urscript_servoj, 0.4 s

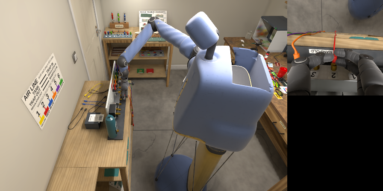R joints 96 46 -121 115 -62 -9 48, 656 -269 918, 4 1 -100, -30 95 0, 1, tips 0 -15 160, 15 6 161, -15 12 161. Torso joints 839. Base. Camera 143 859 2076, 21 -70 -69, -96 -28 0
servoj([1.6807, 0.8031, -2.1203, 2.0021, -1.0823, -0.1552, 0.8436])
rq_move(253)
set_thumb([0.000, -0.015, 0.160])
set_index([0.015, 0.006, 0.161])
set_middle([-0.015, 0.012, 0.161])
set_torso([0.839])
set_base([0.000, 0.000, 0.0000])

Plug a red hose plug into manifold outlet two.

servoj([1.6806, 0.7979, -2.1186, 1.9939, -1.0812, -0.1524, 0.8419])
rq_move(255)
set_thumb([0.000, 0.005, 0.146])
set_index([0.015, -0.011, 0.150])
set_middle([-0.015, -0.005, 0.151])
set_base([0.000, 0.000, 0.0002])
